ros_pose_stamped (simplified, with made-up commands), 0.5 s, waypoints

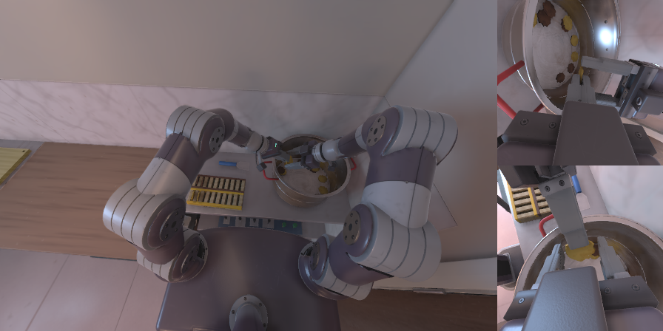R 447 -131 1018, 25 63 -74, 97 -17 18, 56. L 448 -109 1026, 11 -77 -62, -25 -63 74, 4. Base. Camera 13 5 1612, 55 5 -83, 9 -100 0
right_pose: {position: {x: 0.4465, y: -0.1306, z: 1.0181}, orientation: {x: -0.694, y: -0.622, z: -0.325, w: 0.160}}
right_gripper: {position: 0.0558}
left_pose: {position: {x: 0.4482, y: -0.1088, z: 1.0255}, orientation: {x: 0.897, y: -0.091, z: 0.102, w: 0.421}}
left_gripper: {position: 0.0036}
base: {forward: 0.0000, left: 0.0000, turn_left: 0.000}

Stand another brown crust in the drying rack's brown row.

right_pose: {position: {x: 0.4706, y: -0.1381, z: 0.9622}, orientation: {x: -0.764, y: -0.601, z: -0.204, w: 0.116}}
left_pose: {position: {x: 0.4099, y: 0.0213, z: 1.0097}, orientation: {x: 0.963, y: -0.068, z: 0.053, w: 0.256}}
left_gripper: {position: 0.0000}
base: {forward: -0.0001, left: -0.0001, turn_left: 0.000}
